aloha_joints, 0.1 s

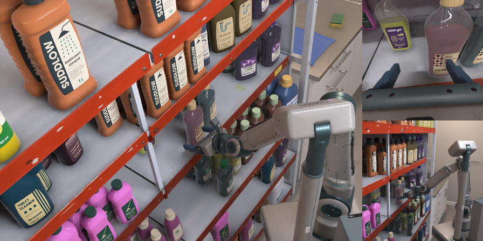R joints -61 1 2 134 46 -27 145, 355 419 1197, 68 61 -42, 67 -74 1, 96. Torso joints 582. Camera -696 440 2370, 70 1 -71, -10 -99 -12
[-1.073, 0.020, 0.026, 2.341, 0.810, -0.468, 2.533, 0.87, 0.582]

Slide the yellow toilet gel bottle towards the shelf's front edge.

[-1.128, 0.080, 0.082, 2.275, 0.935, -0.509, 2.447, 0.87, 0.582]
